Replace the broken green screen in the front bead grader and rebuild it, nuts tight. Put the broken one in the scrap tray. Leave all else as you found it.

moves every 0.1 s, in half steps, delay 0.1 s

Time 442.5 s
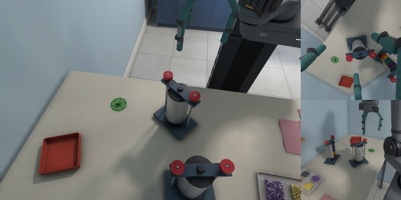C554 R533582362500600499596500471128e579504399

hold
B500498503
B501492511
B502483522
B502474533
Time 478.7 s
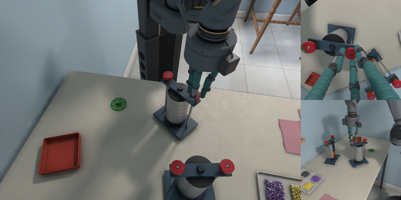C554 R533608333500600500597500524029e537508386

R502500499500390500500
R502500499501390502500
R502500499501390502500
R502500499501388502500
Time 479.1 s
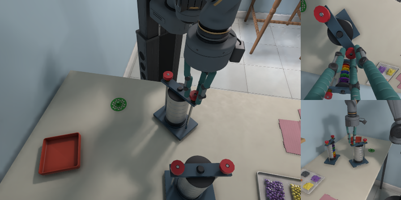C554 R533608333500600500548500588029e534508386

R502500499500388500500
R502500499501388502500
R502500499501390502500
R503498501500390500500
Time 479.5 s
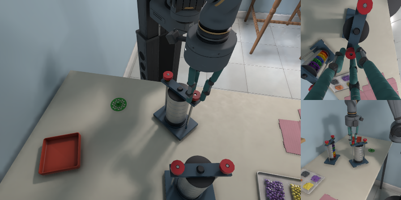C554 R533608333500600500467500594029e530508386

R501498502500388500500
R501498502501398502500
R501498502500416500500
R501498502500442500500
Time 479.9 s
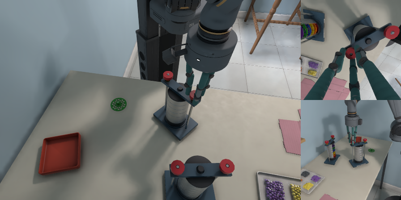C554 R533608333500600500412500547029e528508386

R500498500500472500500
R500498500
R500494500
R500492500
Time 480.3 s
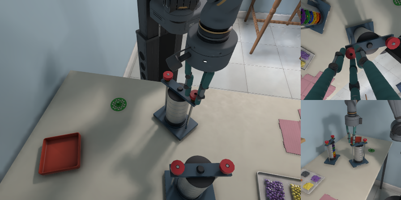C554 R533607333501600500407501535029e527508387

hold
hold
hold
R498484501500504500500
R500470500500508500500
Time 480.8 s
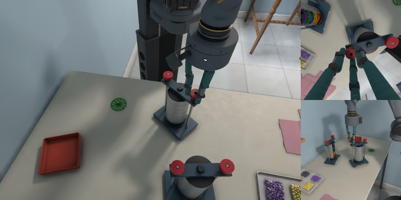C554 R533606333500600500407500536029e527508387

R509466496501520502500
R521476488501536502500
R534500476500550500500
R546524469500562500500
